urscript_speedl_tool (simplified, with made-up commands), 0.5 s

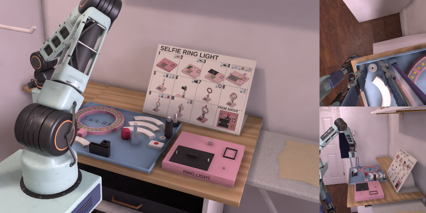R -362 725 1178, 0 100 0, 32 0 95, 36. Base. Camera 754, 2 45 89, 100 -5 0

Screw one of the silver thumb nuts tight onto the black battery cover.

speedl(in_tool([0.000, 0.000, -0.001, 0.00, 0.00, -0.02]), a=5)
rq_move(255)
set_base([0.000, 0.000, 0.000])
